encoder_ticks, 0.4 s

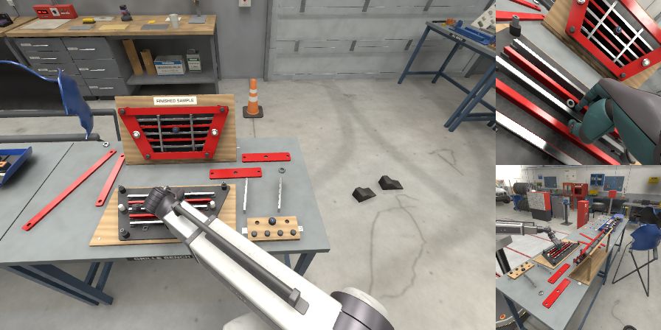R joints -48 81 92 -30 -57 59, 536 445 36, -1 4 -100, 100 1 -1, 5, tips 15 30 121, 15 67 123, 7 33 79, -8 30 71, -17 31 64. Torso joints 695. Base. Head -3 47. Camera 33 169 803, 68 -4 -73, -5 -100 0
1502,2974,92,1712,1395,2722,5,15,30,121,15,67,123,7,33,79,-8,30,71,-17,31,64,695,0,0,2048,2014,2581

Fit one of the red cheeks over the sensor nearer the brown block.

1584,3020,77,1761,1392,2612,26,15,16,122,15,81,123,7,35,83,-9,32,77,-18,32,69,695,0,0,2048,2013,2581
